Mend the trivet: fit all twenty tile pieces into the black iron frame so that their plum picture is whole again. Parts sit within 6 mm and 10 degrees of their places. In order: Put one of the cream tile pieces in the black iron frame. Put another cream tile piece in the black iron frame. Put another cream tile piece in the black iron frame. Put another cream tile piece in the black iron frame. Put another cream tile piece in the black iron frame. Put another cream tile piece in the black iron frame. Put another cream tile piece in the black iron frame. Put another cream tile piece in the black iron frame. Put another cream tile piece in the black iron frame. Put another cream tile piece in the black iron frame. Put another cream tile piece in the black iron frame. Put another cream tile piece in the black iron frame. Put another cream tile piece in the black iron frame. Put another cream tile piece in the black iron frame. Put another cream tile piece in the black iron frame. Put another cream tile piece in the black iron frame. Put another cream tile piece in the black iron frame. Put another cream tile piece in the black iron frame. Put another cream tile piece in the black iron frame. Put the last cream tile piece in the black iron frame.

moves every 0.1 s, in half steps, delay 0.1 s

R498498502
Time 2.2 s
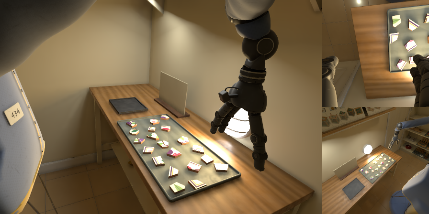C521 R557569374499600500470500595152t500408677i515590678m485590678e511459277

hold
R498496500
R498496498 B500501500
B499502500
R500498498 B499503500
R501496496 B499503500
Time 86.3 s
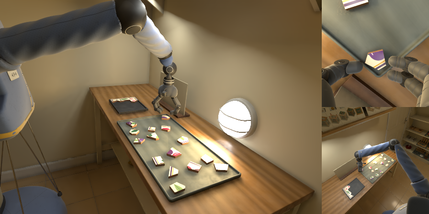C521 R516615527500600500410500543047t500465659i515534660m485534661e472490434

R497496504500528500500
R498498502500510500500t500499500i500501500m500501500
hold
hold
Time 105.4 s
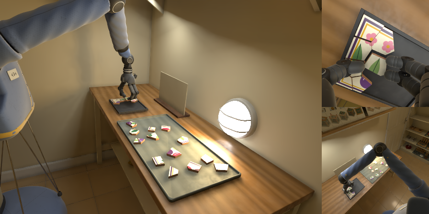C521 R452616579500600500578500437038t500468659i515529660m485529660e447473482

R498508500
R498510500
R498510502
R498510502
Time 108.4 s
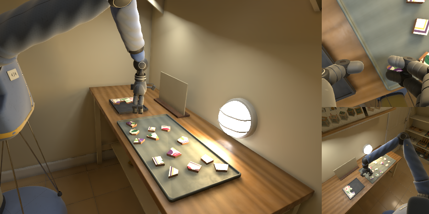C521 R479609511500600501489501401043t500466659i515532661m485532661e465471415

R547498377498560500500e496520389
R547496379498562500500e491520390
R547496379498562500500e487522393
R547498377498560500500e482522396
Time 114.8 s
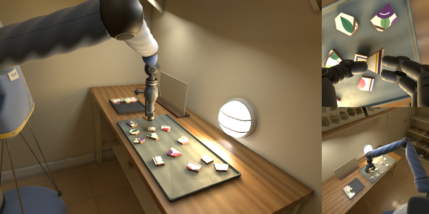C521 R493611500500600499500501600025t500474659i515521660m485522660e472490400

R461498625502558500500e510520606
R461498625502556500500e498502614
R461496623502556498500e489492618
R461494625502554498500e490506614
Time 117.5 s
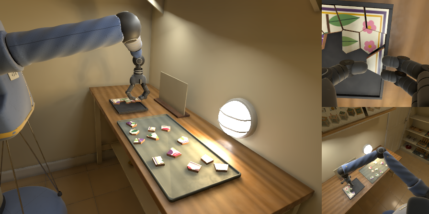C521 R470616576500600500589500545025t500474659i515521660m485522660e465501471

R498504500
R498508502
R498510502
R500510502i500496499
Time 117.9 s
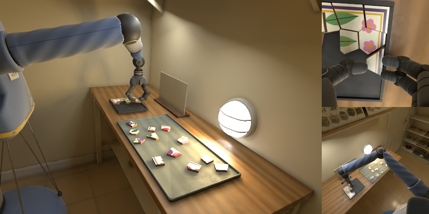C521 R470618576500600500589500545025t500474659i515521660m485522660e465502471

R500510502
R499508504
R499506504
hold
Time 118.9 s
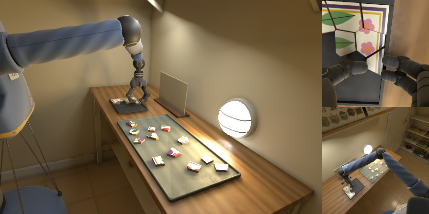C521 R470620577500600500589500545025t500474659i515522660m485522660e465504472

R498476500t500496500i500504500m500504500
R501458494500496500500t500494500i500509500m500508500
R517452467500482500500t500496500e502462470
R537456436500466500500
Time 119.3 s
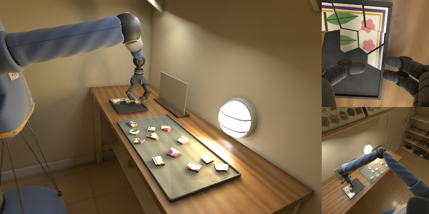C521 R472613574500600500587500550038t500468659i515529660m485528660e465498469

R553470409500454500500
R560486394498446500500m500501500e520470410
R563496388498440500500e516470409
R563496390498436502500e512472411
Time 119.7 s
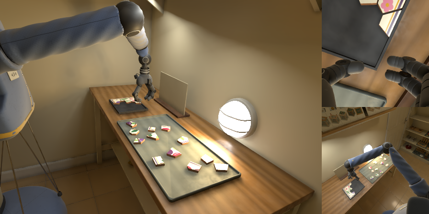C521 R483610556501600500566499576041t500467659i515531660m485530660e469492454

R563498390498432502500e509476414
R562496392498430500500e504474417
R560496394498428500500e501474421
R559496396498428500500e498476428
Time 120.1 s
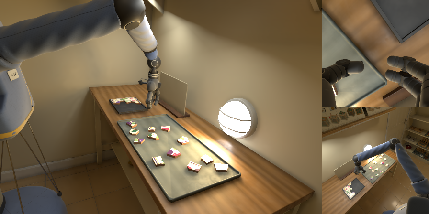C521 R497610532500600500520500598041t500467659i515531661m485531660e470486435

R558498395498428500500e495476432
R557498397498428500500e492476437
R557496399500428500500e491478441
R556496401500428500500e490480447
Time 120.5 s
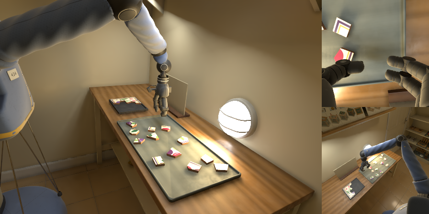C521 R509610510500600500467500594041t500467659i515531661m485531660e469479419

R556496401498428500500e489482451
R557496399498428498500e488482457
R559496400498428498500e488482459
R559496396498428500500e489484463
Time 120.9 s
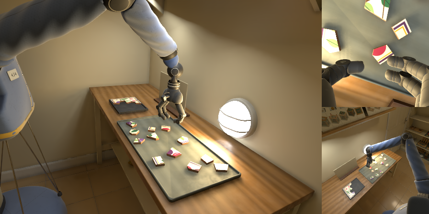C521 R524610485500600501419500558041t500467659i515531661m485531660e465473404

R560496394498428500500e490488467
R560496394498430498500e490490469
R560496392498432498500e496506460
R561496390498432500500e504526448
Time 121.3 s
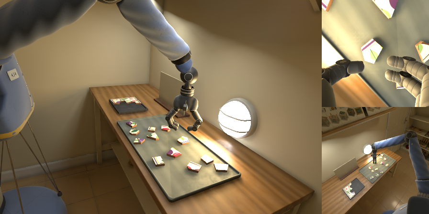C521 R537609462500600500400500510041t500467659i515531661m485531660e463470396

R563498390498436500500e509540445
R562500392498440498500e511544447
R557504399498446498500e514552452
R550508410498454500500e517562456
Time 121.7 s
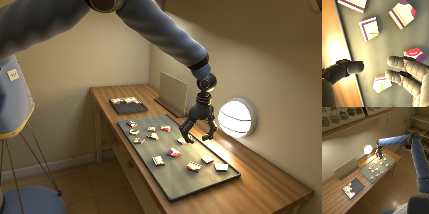C521 R550610442500600501405500470041t500467659i515531660m485531660e464476386

R535520436498468500500e519564467
R520526463498480498500e516554479
R507518485e511534494
Re507518504
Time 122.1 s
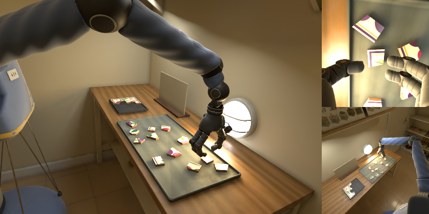C521 R557615429499600501413500450041t500467659i515531660m485531660e466487377

hold
hold
R498496502500500500500
hold
R498504502e508518502
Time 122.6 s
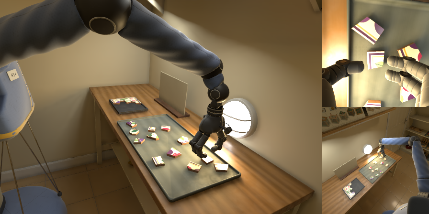C521 R557615429500600500413500450041t500467659i515531660m485531660e466488377

R497516504e513538494
R498526502e514546493
R498526502e513544494
R498518502e511538496
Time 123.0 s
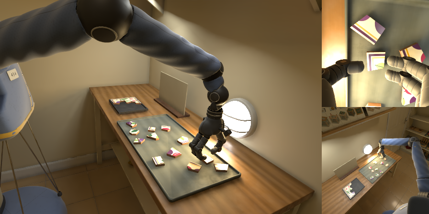C521 R557620429500600500413500450041t500467659i515531660m485531660e468494375

R496510499e509530498
R496504501e506522499
Re505514503
hold
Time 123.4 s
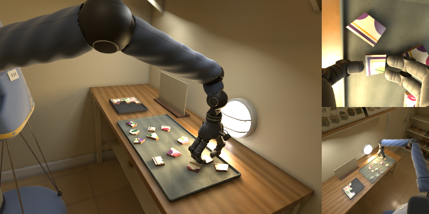C521 R557622429500600500413500450041t500467659i515531660m485531660e468498373

hold
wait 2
R498494502
hold
hold
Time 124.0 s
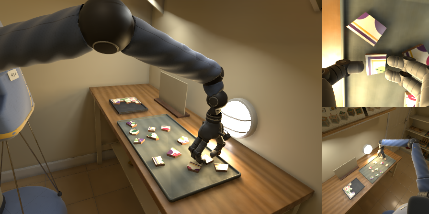C521 R557622430500600500413500450041t500467659i515531660m485531660e468497373

hold
Rt500506500i500495500m500495500
hold
Ri500495500m500495500
Rt500503500i500495500m500495500
Rt500498500i500499500m500499500
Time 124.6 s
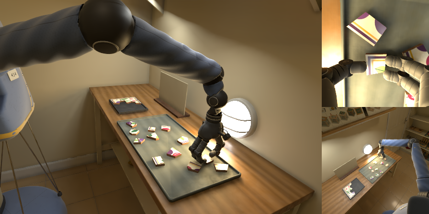C521 R557622430500600500413500450032t500472659i515527661m485527660e468497373

Rt500500499i500498499m500498499
Rt500502498i500497498m500498498
Rt500503498i500497498m500497498
R498484502t500505498i500495498m500495498e504508503
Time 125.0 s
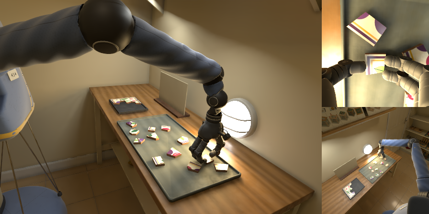C521 R557622430500600500413500450032t500471659i515525660m485525660e468497373

R498464502e501510494
R486450518m500496499e500502498
R468446547e500490508
R451456580500502500500e502484521
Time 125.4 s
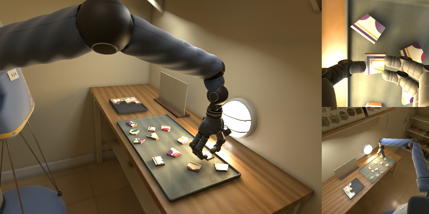C521 R555615432500600501413500450031t500471659i515525660m485525660e467496372

R439476600
R431492611500502502500
R429496612500504502500
R431498611500504500500e512492551
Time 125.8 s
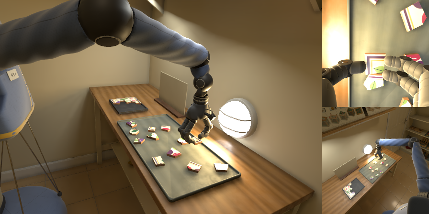C521 R544610450500600500413500451031t500471659i515525660m485525660e468494376

R431498613500504500500e511486559
R429496612502504502500e512492562
R429496612502504502500e513498560
R431496613502504500500
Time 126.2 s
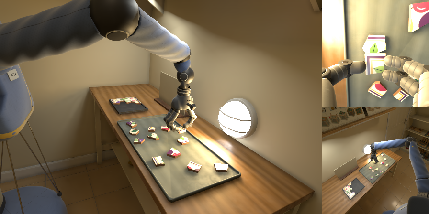C521 R528611477500600500411500454031t500471659i515525660m485525660e471490391

R431496613
R431498611500504500500
R431498611e511508580
R431496613502504502500e506504581
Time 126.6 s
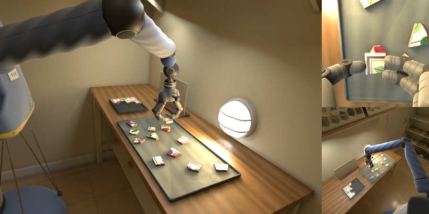C521 R515611498501600500410500457031t500471659i515525660m485525660e473491403

R431496611502504502500e504506582
R429498610502504500500e503508586
R431498611
R431496613500504500500
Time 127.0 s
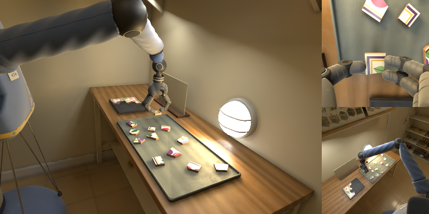C521 R500611521500600500409500460031t500471659i515525660m485525660e473491421

R431498611500504500500
R432498607e488508593
R438502598502502500500
R450506580
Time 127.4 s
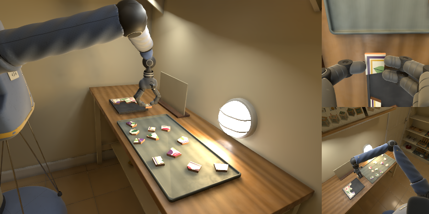C521 R486611545500600499408500461031t500471659i515525660m485525660e472492442

R467514553
R482514527
R492506511
hold
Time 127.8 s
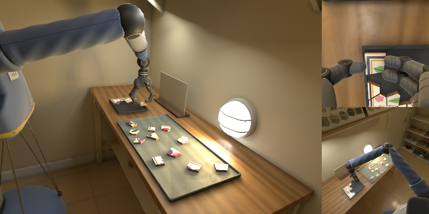C521 R478613557500600500407500462031t500471659i515525660m485525660e470495453

hold
hold
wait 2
R498498500
hold
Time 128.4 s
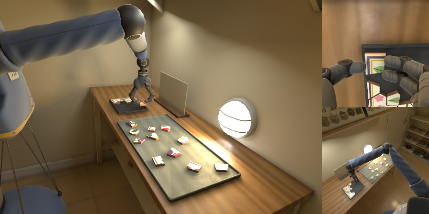C521 R478614557500600500407500462031t500471659i515525660m485525660e470495453

hold
R498498502
hold
R498500502
R498504498
R499510496500498500500
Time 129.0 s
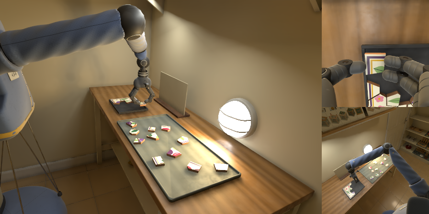C521 R478614557500600500407500462031t500471659i515525660m485525660e470495453

R498512498
R500512500t500506497i500496499
R500512502
R500510502
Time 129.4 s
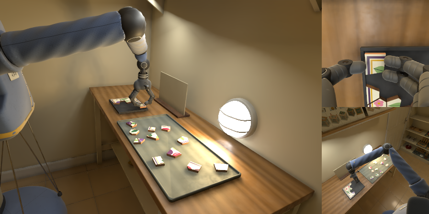C521 R478617557499600500408500461031t500471659i515525660m485525660e471497453

R502508500
R502506498
hold
hold
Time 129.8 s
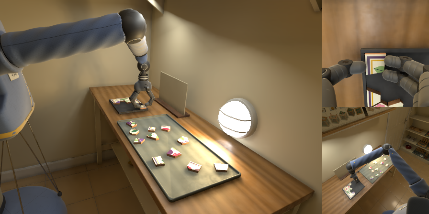C521 R479619556500600500408500461031t500471658i515526661m485525660e471499453

R500498500
hold
Rt500504498i500497499m500497499
Rt500501500i500499500m500499500
R498496500t500499500i500501500m500501500
Rt500497500i500502500m500502500
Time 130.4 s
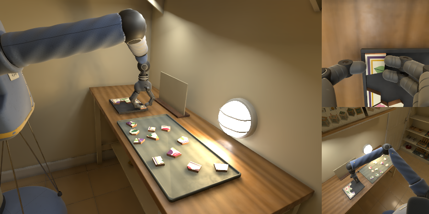C521 R479619556500600500408500461032t500471658i515526661m485526661e471499453

R498492502t500496500i500504500m500504500
R498474500500498500500t500498500
R498456491500494500500
R498452457500478498500i500501499e498460459
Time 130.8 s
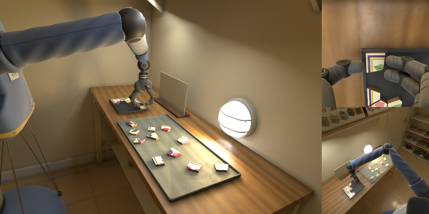C521 R479616556500600500408500460038t500468658i515529661m485529661e471498452

R500462416498462500500e503456423
R500476386498446500500m500500499e506462397
R501490372500436502500e505468385
R502496368500430502500
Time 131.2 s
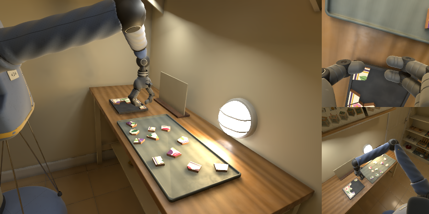C521 R480610537501600501425501433038t500468658i515530660m485529660e471488437

R501498372498426502500
R501498374498426502500
R502496376498426500500e485476393
R503498374498426500500e480478394
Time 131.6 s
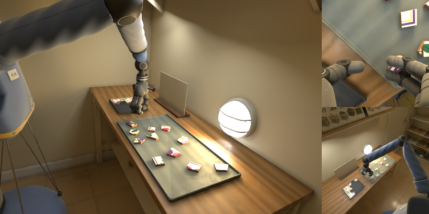C521 R481610506500600501478501403038t500468658i515530660m485529660e469481405

R501498374498426502500e476482393
R501498370498426502500e473488389
R501498370498428500500e470498384
R502504378498438500500e477530379
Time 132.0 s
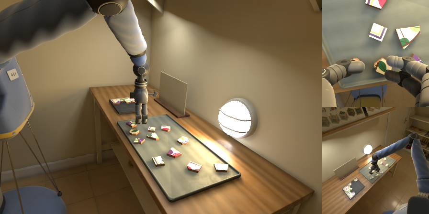C521 R482610478500600501532501405038t500468658i515530660m485529660e463477380

R501512390498448502500e479542390
R502522419498464502500
R499526453498478500500
R498516481498490500500
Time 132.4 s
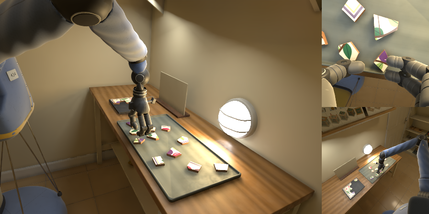C521 R482614460500600501557501418038t500468658i515530660m485529660e459484363

hold
R498498500498500500500
hold
hold
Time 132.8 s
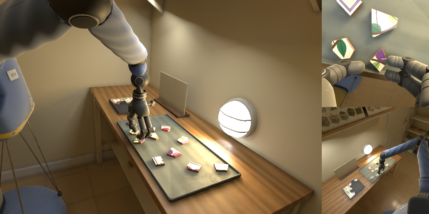C521 R482615459500600500559500419038t500468658i515530660m485529660e459484362

R501508496
R502518490e507532485
R502526492e512546482
R500526498e513544488
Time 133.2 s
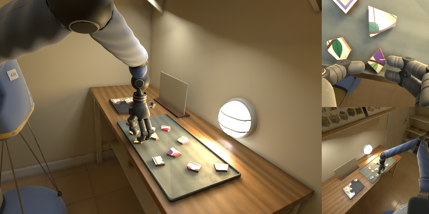C521 R483618457499600500559500419038t500468658i515530660m485529660e460487361

R498518502e509528496
R497508504
hold
hold
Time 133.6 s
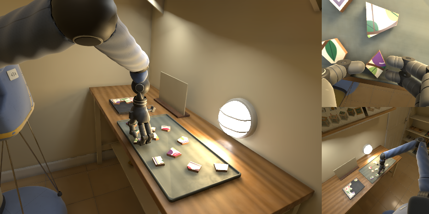C521 R483622457500600500559500419038t500468658i515530660m485529660e462493360

hold
Rt500505500i500495500m500495500
hold
Rt500505500i500495500
Ri500495500m500495500
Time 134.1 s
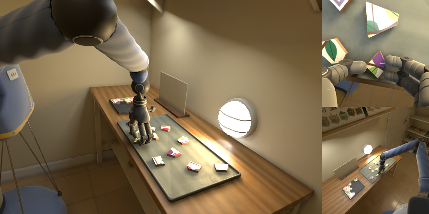C521 R483622457500600500559500419031t500472658i515526660m485526660e462493360

Rt500499500i500499500m500499500
Rt500501499i500498499m500498499
Rt500503497i500498498m500497498
Ri500497498
R498486502t500505498i500496499m500496499
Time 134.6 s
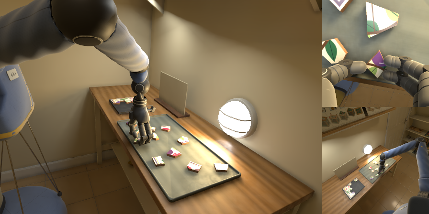C521 R483622457500600500559500419030t500472658i515525660m485525660e462493360

R498466502
R492450519500510500500
R482448551500528500500m500495498
R470458588500548500500e521480569
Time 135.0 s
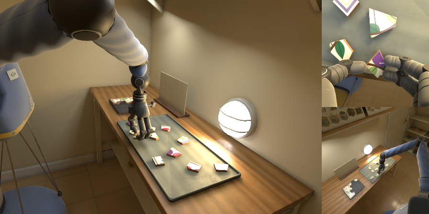C521 R481614462500600501551501414030t500472658i515525660m485525660e461489363

R464476611498560500500e532488596
R462490619500568500500e534498605
R461498617500572500500e533506600
R462498611502572500500e529512600
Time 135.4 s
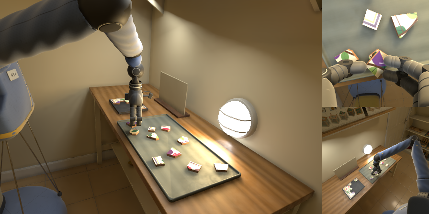C521 R475611483500600500511500401030t500472659i515524660m485525660e466486379

R464498607502572500500e524516594
R465498605502572500500e520518594
R465498603502572500500e516518593
R466496601502574498500
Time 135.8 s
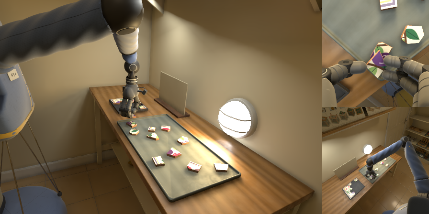C521 R467611509500600500452500412030t500472659i515524660m485525660e472489407

R466496601500574498500e505504599
R466498601500572500500e493486605
R465498603502572500500e492496600
R465498605502572500500e497518595
